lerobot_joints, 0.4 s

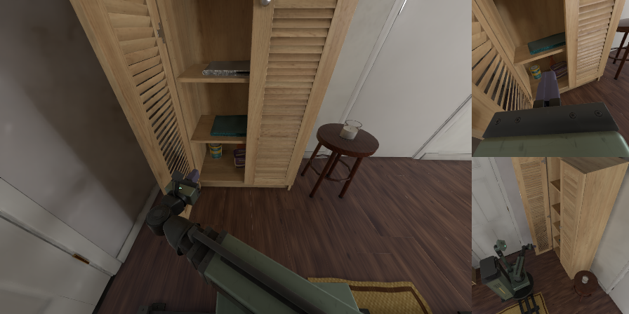R joints -61 20 17 90 79 90, 437 323 543, 95 -32 0, -32 -95 0, 0. Torso joints 72. Camera 40 171 963, 77 1 -64, 1 -100 0
{"j1.pos": -60.8, "j2.pos": 19.8, "j3.pos": 17.2, "j4.pos": 89.9, "j5.pos": 79.4, "j6.pos": 90.0, "grip.pos": 0, "t1.pos": 72.5}

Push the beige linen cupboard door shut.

{"j1.pos": -69.0, "j2.pos": 46.4, "j3.pos": 43.9, "j4.pos": 89.8, "j5.pos": 86.2, "j6.pos": 90.0, "grip.pos": 0, "t1.pos": 72.5}
